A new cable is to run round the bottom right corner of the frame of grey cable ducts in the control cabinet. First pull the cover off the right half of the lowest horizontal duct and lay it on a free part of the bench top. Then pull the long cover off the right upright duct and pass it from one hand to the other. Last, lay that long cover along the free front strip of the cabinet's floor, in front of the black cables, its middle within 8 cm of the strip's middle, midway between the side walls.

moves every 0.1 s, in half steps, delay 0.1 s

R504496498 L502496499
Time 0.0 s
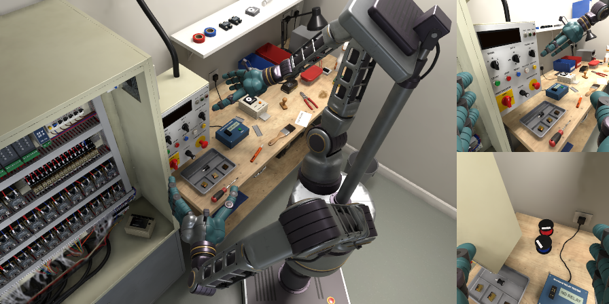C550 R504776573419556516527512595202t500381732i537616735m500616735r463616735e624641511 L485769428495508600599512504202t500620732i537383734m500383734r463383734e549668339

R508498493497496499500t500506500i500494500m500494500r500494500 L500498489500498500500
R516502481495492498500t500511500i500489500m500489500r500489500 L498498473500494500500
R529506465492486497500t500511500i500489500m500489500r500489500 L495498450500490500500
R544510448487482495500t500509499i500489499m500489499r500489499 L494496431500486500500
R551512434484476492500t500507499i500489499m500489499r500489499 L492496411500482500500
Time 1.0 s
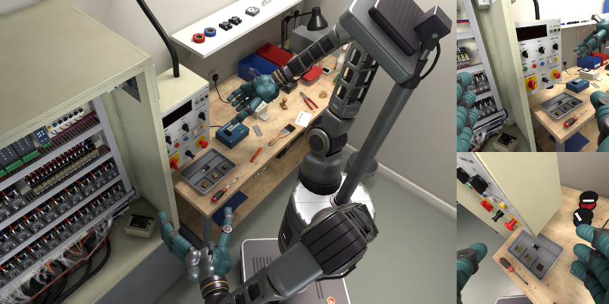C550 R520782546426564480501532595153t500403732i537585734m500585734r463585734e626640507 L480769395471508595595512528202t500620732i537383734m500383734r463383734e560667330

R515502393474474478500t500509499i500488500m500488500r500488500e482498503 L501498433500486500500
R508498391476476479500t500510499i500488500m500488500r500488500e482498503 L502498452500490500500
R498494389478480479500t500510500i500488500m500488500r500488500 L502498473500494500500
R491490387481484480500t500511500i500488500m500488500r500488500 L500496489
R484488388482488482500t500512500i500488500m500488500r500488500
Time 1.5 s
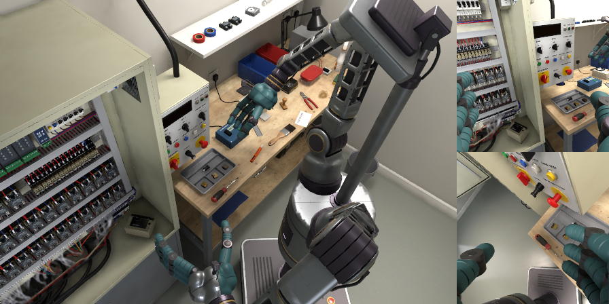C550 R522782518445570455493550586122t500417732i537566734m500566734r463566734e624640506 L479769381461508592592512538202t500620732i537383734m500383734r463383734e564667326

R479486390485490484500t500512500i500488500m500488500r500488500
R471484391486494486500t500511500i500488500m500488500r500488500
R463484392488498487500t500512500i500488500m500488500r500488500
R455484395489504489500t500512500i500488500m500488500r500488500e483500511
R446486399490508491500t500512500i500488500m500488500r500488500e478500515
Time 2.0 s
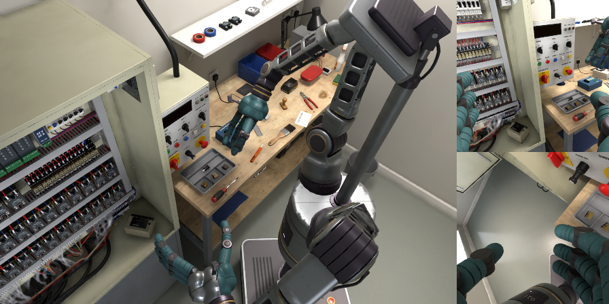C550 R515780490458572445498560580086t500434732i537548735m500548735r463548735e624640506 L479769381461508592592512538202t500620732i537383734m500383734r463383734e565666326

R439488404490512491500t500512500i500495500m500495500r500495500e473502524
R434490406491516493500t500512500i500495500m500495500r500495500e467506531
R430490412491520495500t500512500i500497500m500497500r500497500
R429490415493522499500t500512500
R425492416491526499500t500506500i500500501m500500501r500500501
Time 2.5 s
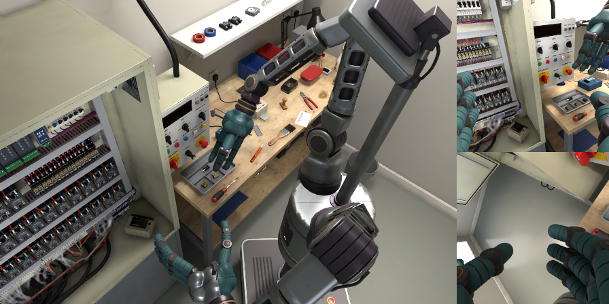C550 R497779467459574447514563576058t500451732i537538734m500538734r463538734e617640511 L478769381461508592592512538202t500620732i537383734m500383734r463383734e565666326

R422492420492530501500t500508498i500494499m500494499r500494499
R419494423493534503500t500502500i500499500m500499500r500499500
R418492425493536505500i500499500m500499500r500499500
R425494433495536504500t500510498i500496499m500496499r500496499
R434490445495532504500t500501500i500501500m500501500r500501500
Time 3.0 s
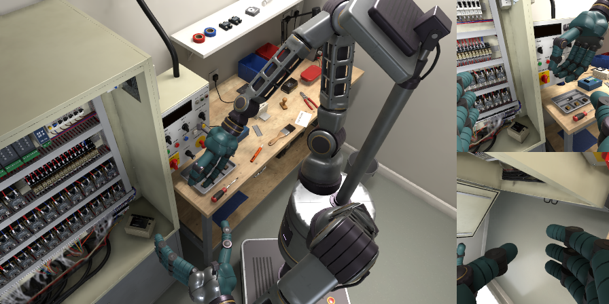C550 R476780447445572456534566567049t500458731i537535734m500535734r463535734e600644523 L479769381461508592592512538202t500620732i537383734m500383734r463383734e565666326

R437482452493530505500t500501501i500502500m500502500r500502500
R432476454493532509500 L505496502
R429488453495536509500e362558539
R424494457496538510500
R422502463494538511500
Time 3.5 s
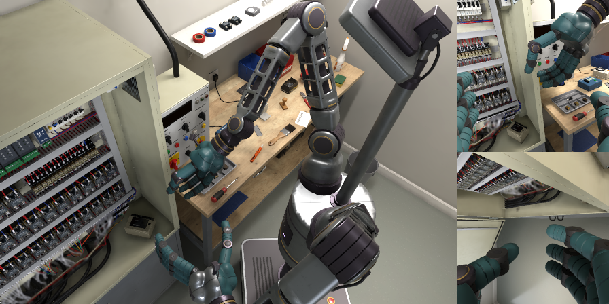C550 R458779435433569472549569553048t500460732i537536734m500536734r463536734e574653532 L479769381461508592592512538202t500620732i537383734m500383734r463383734e565666326

R423504469495538513500
R423506475495538515500
R425506481498538516500
R423512486499538518500
R422516489499538520500
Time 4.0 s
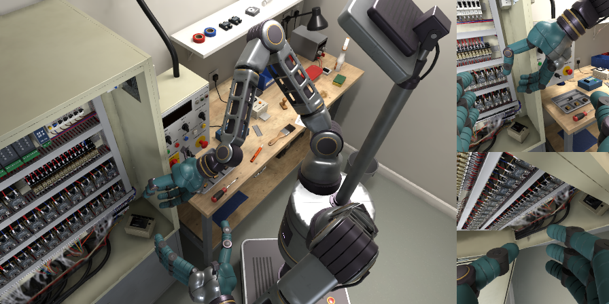C550 R437780429420560495555576533048t500460732i537536734m500536734r463536734e540669526 L479769381461508592592512538202t500620732i537383734m500383734r463383734e565666326

R422522493498536520500
R423524497498536522500
R424528503500536522500
R427534506501534523500
R429538507502532525500
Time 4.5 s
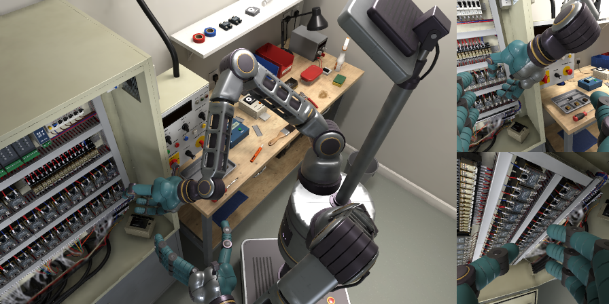C550 R416786429414547521550585516048t500460732i537536734m500536734r463536734e516686505 L479769381461508592592512538202t500620732i537383734m500383734r463383734e565666326

R433544510501530530500
R438548512502528532500
R444554516504528531500
R447554517504526531500
R449556519504524531500
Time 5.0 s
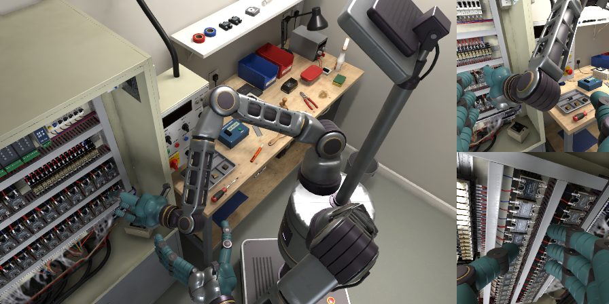C550 R398797432414525544531595506048t500460732i537536734m500536734r463536734e500708483 L479769381461508592592512538202t500620732i537383734m500383734r463383734e565666326

R454556521505522533500
R460558523505522533500
R462558522505520533500
R466552522506518530500
R474546521504514526500
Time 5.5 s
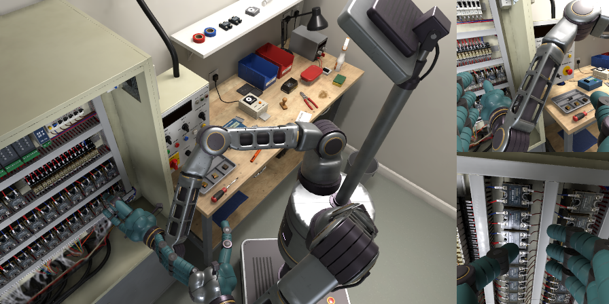C550 R386810437422500562505600506048t500460732i537536734m500536734r463536734e494737463 L479769381461508592592512538202t500620732i537383734m500383734r463383734e565666326

R482534518504510520500
R489524515502506514500
R497510508
R502502504501498502500
hold
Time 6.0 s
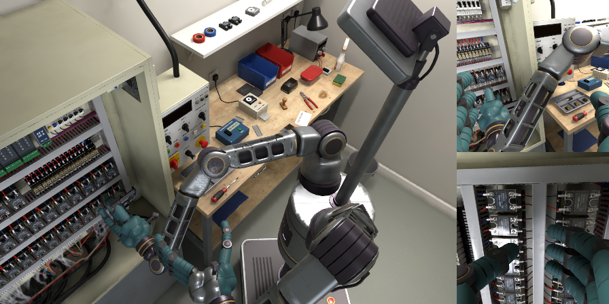C550 R382816439428488568491599508048t500460732i537536734m500536734r463536734e494758453 L479769381461508592592512538202t500620732i537383734m500383734r463383734e565666326

hold
hold
hold
R504496505
L504494505
R504494505
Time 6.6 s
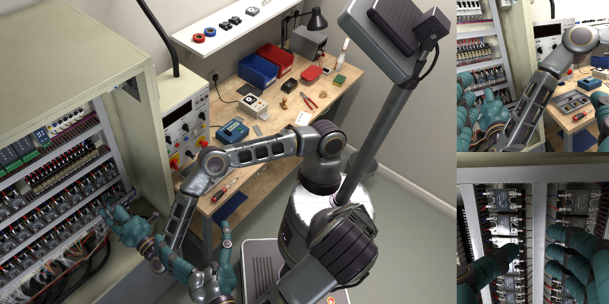C550 R382816440427488568491599509048t500460732i537536734m500536734r463536734e494757453 L479769381461508592592512538202t500620732i537383734m500383734r463383734e565666326

L504494505
R503496503
hold
R503498503
R503504503e501516497 L503502503e486512503
R503514503e501528497 L503514503e486522503
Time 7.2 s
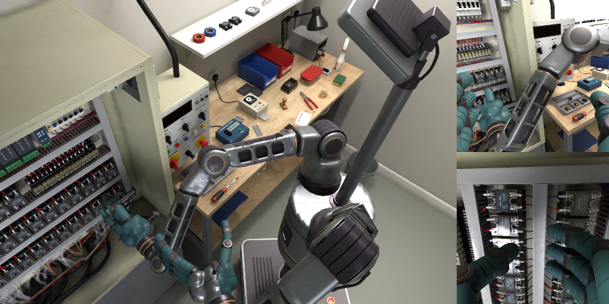C550 R382816440427488568491599509048t500460732i537536734m500536734r463536734e494757454 L479769381461508592592512538202t500620732i537383734m500383734r463383734e566666326

R503526503e501540497 L502526504e489536500
R501536502e502548495 L501536502e490546497
R503546501e501556493 L503546501e488554496
R503552501e501562493 L503552503e485558495
R503548503e502560495 L503548503e487556495
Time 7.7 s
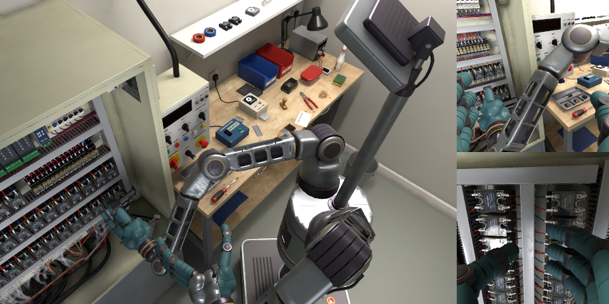C550 R382825440427488568491599509048t500460732i537536734m500536734r463536734e494765454 L479777381461508592592512538202t500620732i537383734m500383734r463383734e564674327

R502542504e500554496 L502542504e490550496
R502534504e500548496 L503536503e493546499
R503534501e501546497 L503534503e496546500
R503536501e501548497 L503538501e496548500
R503540501e500552496 L501540502e493550499
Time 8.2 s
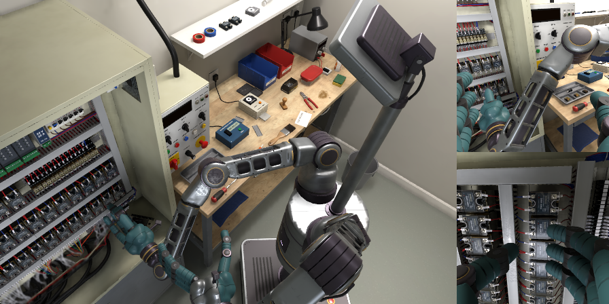C550 R382837440427488568491599509048t500460732i537536734m500536734r463536734e494777453 L479789381461507592592512538202t500620732i537383734m500383734r463383734e564685326

R502542504e500554496 L501542502e490552497
R502540504e500552496 L503538503e493548499
R503538503e500550496 L503540503e493548499
R503538501e500550496 L503540503e493548499
R503538501e500550496 L503540503e493550499
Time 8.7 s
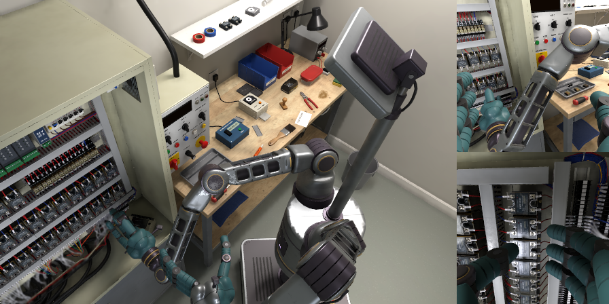C550 R382848440427487568491599509048t500460732i537536734m500536734r463536734e494788453 L479800381461508592592512538202t500620732i537383734m500383734r463383734e564696326

R501540502e501552497 L503540501e493550499
R502540504e501550497 L502538504e493548499
R503540503e500550496 L502538504e493548499
R503538503e500550496 L502540504e493548499
R503536501e501548497 L503538501e496548500
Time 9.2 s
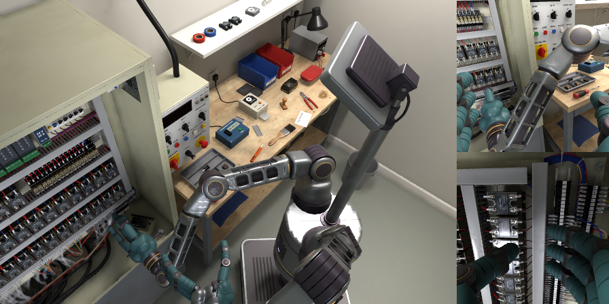C550 R382859440427488568491599509048t500460732i537536734m500536734r463536734e494799453 L479811381461507592592512538202t500620732i537383734m500383734r463383734e564708326

R501526502e500542500 L503528501e503542501
R501514502 L503514501e501528502
R503502503 L503502503
hold
R503500501
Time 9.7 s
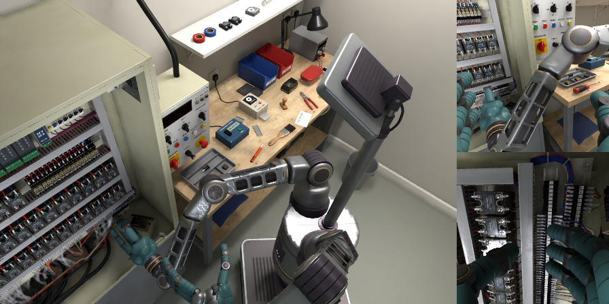C550 R382865440427487568491599509048t500460732i537536734m500536734r463536734e494806454 L479818381461507592592512538202t500620732i537383734m500383734r463383734e565715327

hold
hold
R492494512
R480488521
R467484535498498501500
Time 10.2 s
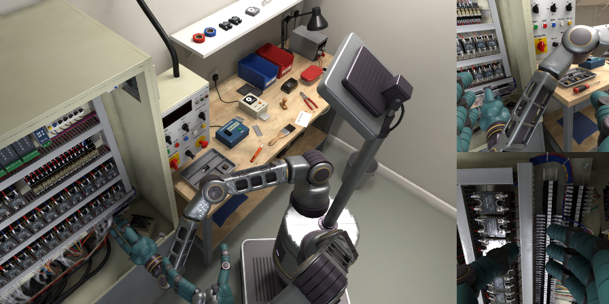C550 R382865440427488568491599509048t500460732i537536734m500536734r463536734e494806454 L479818381461508592592512538202t500620732i537383734m500383734r463383734e565715327

R460484540
R460486540
R468488533
R479490522
R484492519
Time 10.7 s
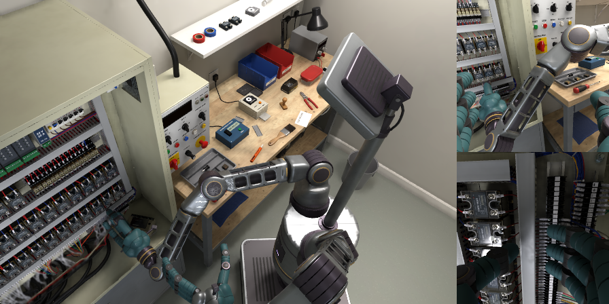C550 R372863449427488567491599508048t500460732i537536734m500536734r463536734e493806459 L479818381461508592592512538202t500620732i537383734m500383734r463383734e565715327

R487496516
R488498518
hold
hold
R500496504
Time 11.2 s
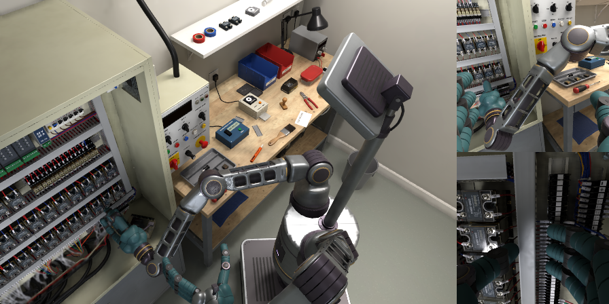C550 R369862452427487567491599508048t500460732i537536734m500536734r463536734e492806460 L479818381461508592592512538202t500620732i537383734m500383734r463383734e565715327

Ri500498500m500498500r500498500
Ri500496500m500496500r500496500
Ri500496500m500496500r500496500
R500496506i500496500m500496500r500496500
Ri500496500m500496500r500496500
Ri500496500m500496500r500496500
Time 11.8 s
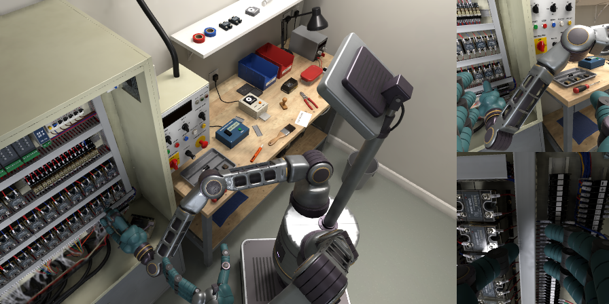C550 R369862452427487567491599509044t500460732i537532734m500532734r463532734e492806460 L479818381461508592592512538202t500620732i537383734m500383734r463383734e565715327

Ri500496500m500496500r500496500
Ri500496500m500496500r500496500
Ri500496500m500496500r500496500
Ri500496500m500496500r500496500
Ri500496500m500496500r500496500
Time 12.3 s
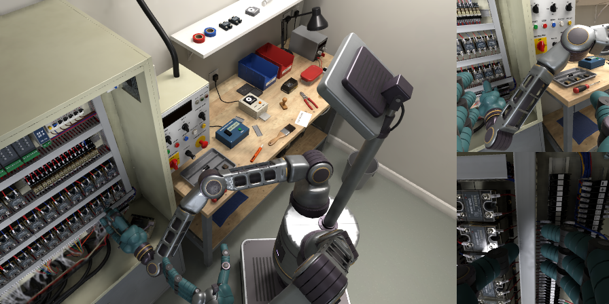C550 R369862452427487567491599509038t500460732i537526734m500526734r463526734e492806460 L479818381461508592592512538202t500620732i537383734m500383734r463383734e565715327

Ri500496500m500496500r500496500
Ri500496500m500496500r500496500
Ri500496500m500496500r500496500
Ri500496500m500496500r500496500
Ri500496500m500496500r500496500
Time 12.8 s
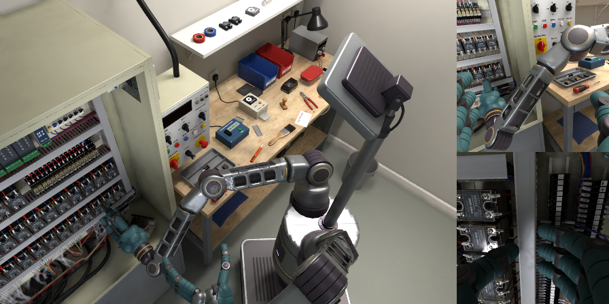C550 R369862452427487567491599509032t500460732i537520734m500520734r463520734e492806460 L479818381461508592592512538202t500620732i537383734m500383734r463383734e565715327

Ri500496500m500496500r500496500
Ri500496500m500496500r500496500
Ri500501500m500501500r500501500
Rt500503500i500500499m500500499r500500499
Rt500504499
Ri500499500m500499500r500499500
hold
R497496508
R494496511t500502500
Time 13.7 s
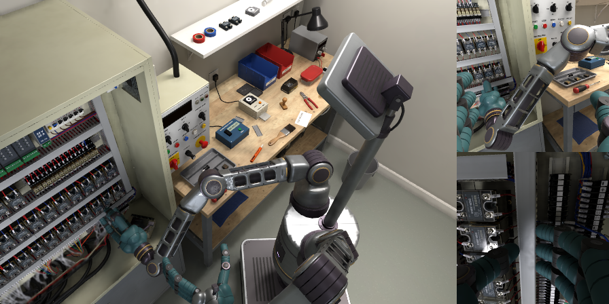C550 R369862452427487567491599509028t500461732i537517734m500517734r463517734e492806460 L479818381461508592592512538202t500620732i537383734m500383734r463383734e565715327

R491496515
R489498515
R491498515
hold
hold
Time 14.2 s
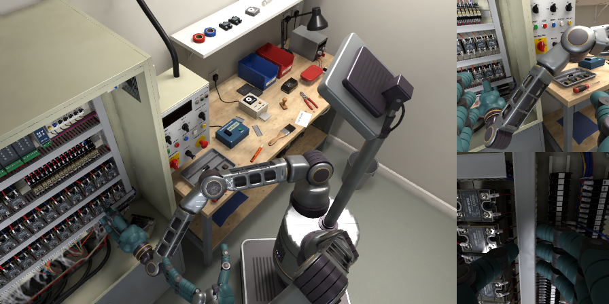C550 R368862452427487567490599509029t500460732i537517734m500517734r463517735e492807460 L479818381461508592592512538202t500620732i537383734m500383734r463383734e565715327

Rt500511497i500495498m500495498r500495498
Rt500523493i500489496m500489496r500489496
Rt500535487i500483493m500483493r500482493
Rt500536486i500482493m500482493r500482493
R500498506t500536486
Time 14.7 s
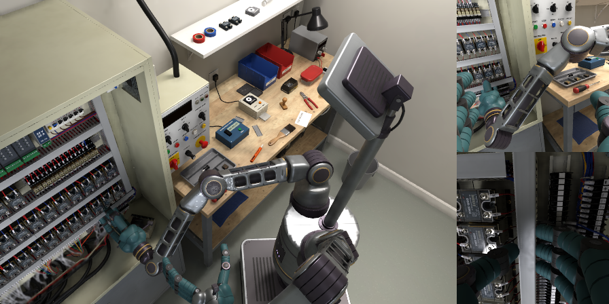C550 R367862453427487567490599509026t500461731i537516734m500516734r463516734e492807460 L479818381461508592592512538202t500620732i537383734m500383734r463383734e565715327

R503498503m500483493
R507498501
R510498498
R510498498
R511498495
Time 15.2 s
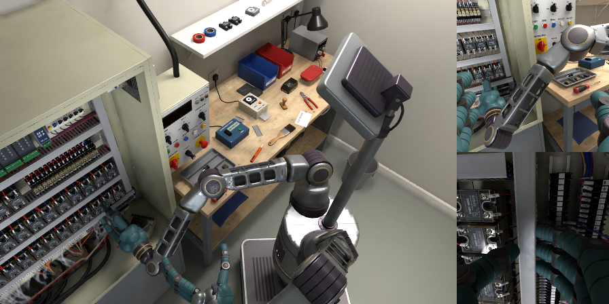C550 R368862452427488567491599508026t500462731i537516734m500516734r463516734e492806461 L479818381461508592592512538202t500620732i537383734m500383734r463383734e565715327

R515498494
R517498493
R518498491
R510496494 L502496504
R509496494t500533488i500483492r500482492
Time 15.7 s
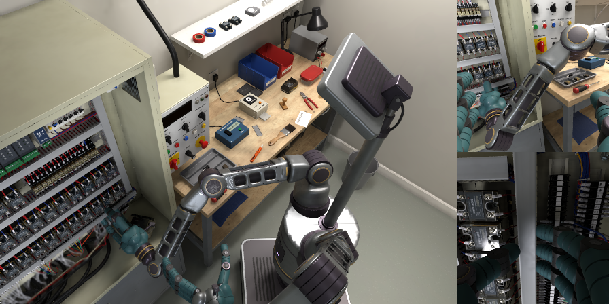C550 R370862451426488567491599508026t500463731i537516734m500516734r463517735e492805461 L479818381461508592592512538202t500620732i537383734m500383734r463383734e565715327

R512498493t500528490i500485493m500485493r500485493
R520496485t500524492i500487494m500487494r500486494 L503496501
R528494478
R540488466
R550486458
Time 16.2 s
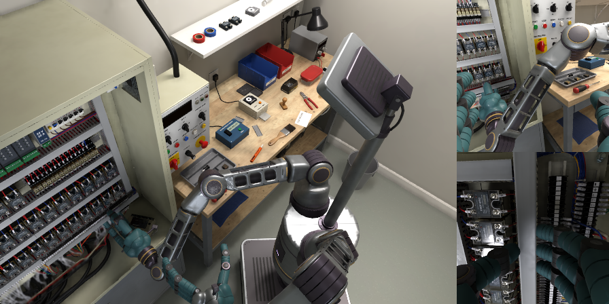C550 R375862447426488567491599508026t500462731i537517734m500517734r463517735e493804459 L479818381461508592592512538202t500620732i537383734m500383734r463383734e565715327

R555480454t500528491i500485494m500485494r500484494
R553478455t500531489i500483493m500483493r500482493
R542480466t500534487i500481492m500481492r500480492
R529486475r500480491
R515490490
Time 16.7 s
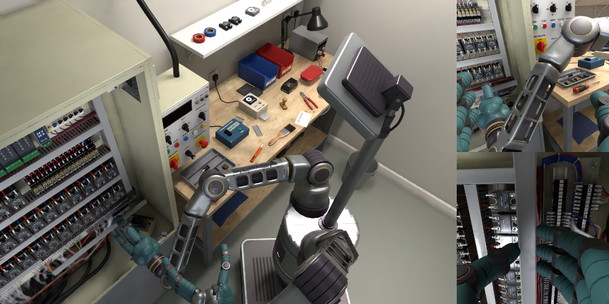C550 R387858436426488566491599508026t500463731i537516734m500517734r463517735e494799455 L479818381462508592592512537202t500620732i537383734m500383734r463383734e565715327

hold
Rt500531489i500483493m500483493r500482492 L502496504
Rt500526491i500485494m500485494r500485493
Rt500524492i500487494m500487494r500486494
R509492501503496501500
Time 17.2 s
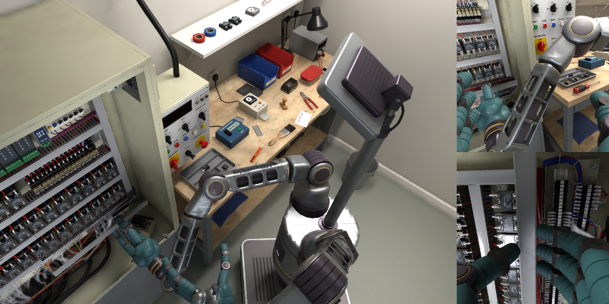C550 R388858435427488567491599508026t500462731i537517734m500517734r463517734e494799454 L479818381461508592592512538202t500620732i537383734m500383734r463383734e565715327

R518488497506490500500 L503498501
R528482495513482499500
R536476494516476498500t500526491i500486494m500485494r500485493
R544472491521472498500t500529490i500484494m500484494r500483493e502444521
R547470489522472500500t500532488i500482493m500482493r500481492e507440512
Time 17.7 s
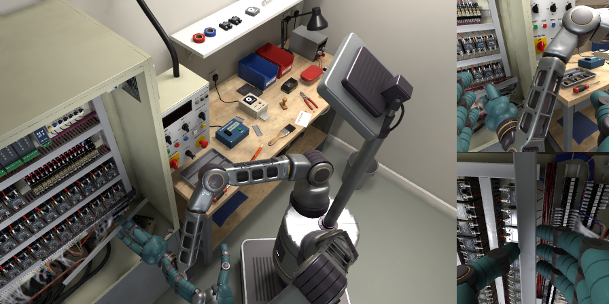C550 R393855433417483554491598516026t500462731i537517734m500517734r463517734e494792458 L479818381462508592592512537202t500620732i537383734m500383734r463383734e565715327

R550470486523470499500t500534487i500481492m500481492r500480491e508444514
R550468486523470499500e509446516
R553466487523472499500e512444513
R557466486522472502500e514448503
R560466484522470502500
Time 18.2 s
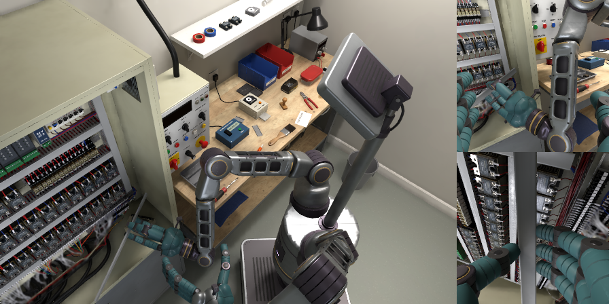C550 R406848428406477524486593533026t500463731i537517734m500517734r463517734e496774464 L479818381462508592592512537202t500620732i537383734m500383734r463383734e565715327

R560466484525470503500
R561464486525470503500
R562464483523470504500
R565462484523470504500
R566464486523468504500e527446498
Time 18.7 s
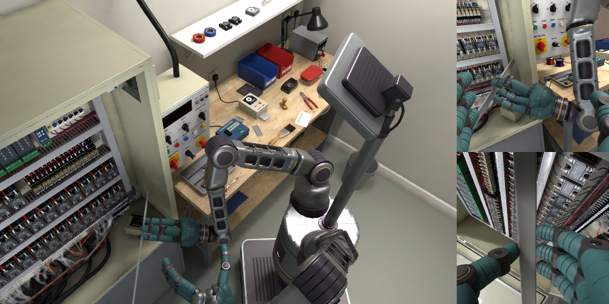C550 R422840423404475492474585546026t500463731i537517734m500517734r463517734e501758466 L479818381462508592592512537202t500620732i537383734m500383734r463383734e565715327

R566464486521468504500e529446497
R565466489521468504500e529448501
R563468491521468504500e527450508
R563470496521466504500e529450512
R563474500519464505500e528454515 L502496504
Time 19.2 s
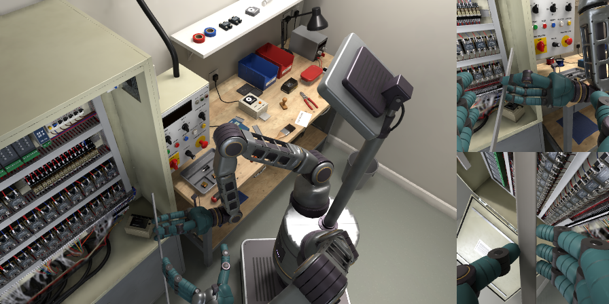C550 R439833419411479460459574553026t500463731i537517734m500517734r463517734e510743468 L479818381462507592592512537202t500620732i537383734m500383734r463383734e565715327

R561478507519464505500e525460520
R560484514519464503500e523464525
R558488522519464503500e519466551
R563492533516462502500e516472576
R569498547516462502500
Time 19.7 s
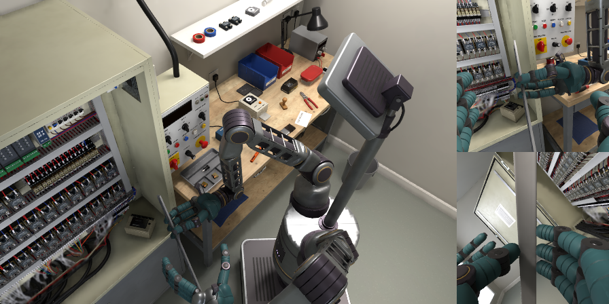C550 R455830420428487432442565549026t500463731i537517734m500517734r463517734e517731475 L479818381462508592592512537202t500620732i537383734m500383734r463383734e564715327

R578502563517462500500
R581504573519464499500
R581504582518470497500e530468553
R579504587519474494500e533470545
R577502588519478492500e539466542
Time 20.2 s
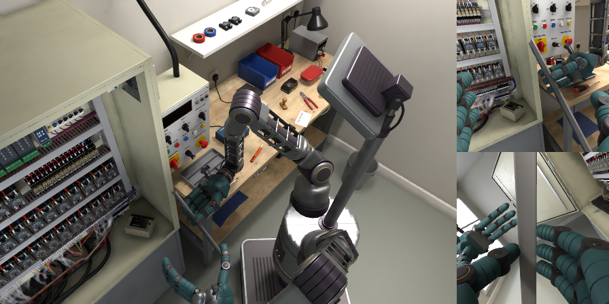C550 R475831437449500414431560541026t500463731i537517734m500517734r463517734e524723492 L479818381462508592592512537202t500620732i537383734m500383734r463383734e564715327

R577500589519480492500e546464544
R576500590520484492500e553462541
R574498593520486492500e560458536
R574496591521486489500e567456531
R574496591523488488500e564458513
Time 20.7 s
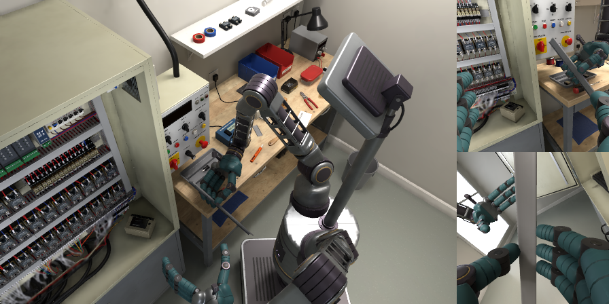C550 R495833459461519410430558542026t500463731i537517734m500517734r463517734e538712503 L479818381462508592592512537202t500620732i537383734m500383734r463383734e564715327

R574494591525490488500e568454503 L503496501
R573492589527492487500e578454501
R568490587527494487500e584456500
R563490585525496488500e579462492
R558488580525496488500e559470474
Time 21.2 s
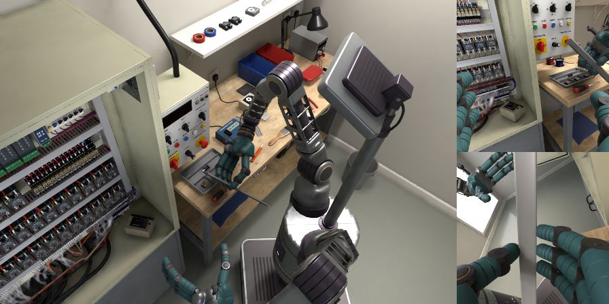C550 R513832482468542415435555552026t500463731i537517734m500517734r463517734e559700506 L479818381462508592592512537202t500620732i537383734m500383734r463383734e564715326

R552488576525496488500e531480453
R550488575525498488500
R553490582528498484500
R557486593532500483500
R558484600534500484500
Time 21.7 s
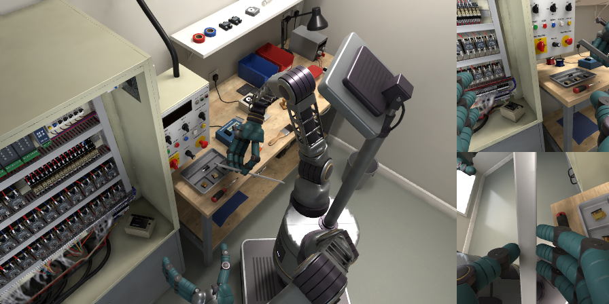C550 R527831502473564428441549565026t500463731i537517734m500517734r463517734e568694493 L479818381462508592592512537202t500620732i537383734m500383734r463383734e564715326

R558484600534498484500e470514437
R554486601534498484500e471516451
R553488604534498484500e470516458
R551490604535498486500e460522465
R551494604536496488500e452526472
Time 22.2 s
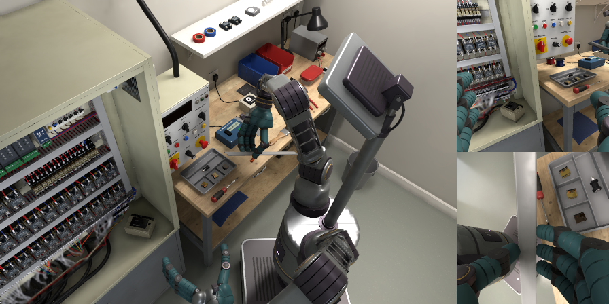C550 R541828528481585451447534578026t500463731i537517734m500517734r463517734e561697476 L479818381461508592592512538202t500620732i537383734m500383734r463383734e564715327

R549498605534494488500e459522484
R547502606533492491500e473514498
R548506608532490493500e486506512
R550512607530490494500e494502522
R549516605528488495500e476512531
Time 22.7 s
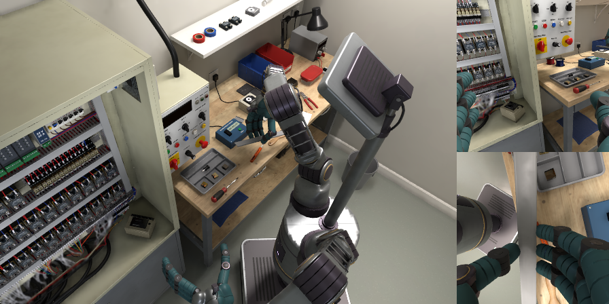C550 R554830555488596474444515582026t500463731i537517734m500517734r463517734e554700476 L479818381461508592592512538202t500620732i537383734m500383734r463383734e564715327

R551520604527486498500e468516537
R551522604525484498500e487506547
R553522604523484499500e490506554
R555524603524484501500t500533488i500480491m500480491e493508557
R555526603524482501500e510500561
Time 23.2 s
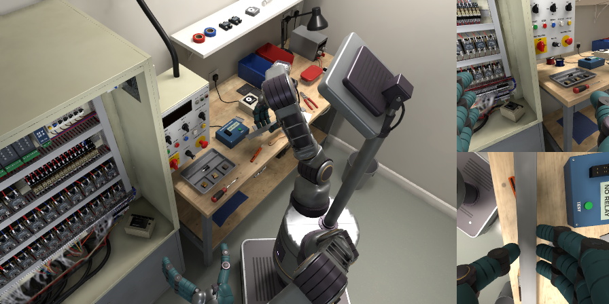C550 R567836581491599490434502575026t500463731i537517734m500517734r463517734e553701490 L479818381461508592592512538202t500620732i537383734m500383734r463383734e564715327

R554526601522482502500e528494564
R555524598522482502500e519500563
R551522589522484500500e521500556
R544518577520486501500e532494547
R532512558515490500500e534492531
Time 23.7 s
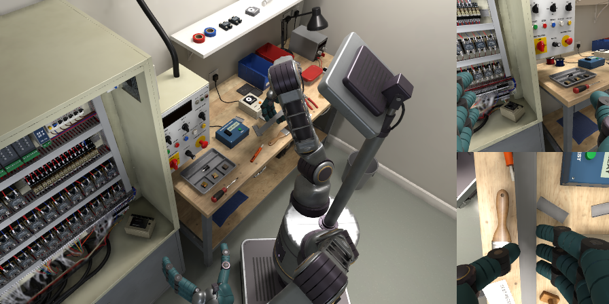C550 R579844605489599502424490564026t500463731i537516734m500517734r463517734e560700510 L479818381462508592592512537202t500620732i537383734m500383734r463383734e564715327

R524508538513494499500e524496516
R510500520e507498501
R503496507e495500493
Re491502493
Rt500528491i500483493m500483493r500482492
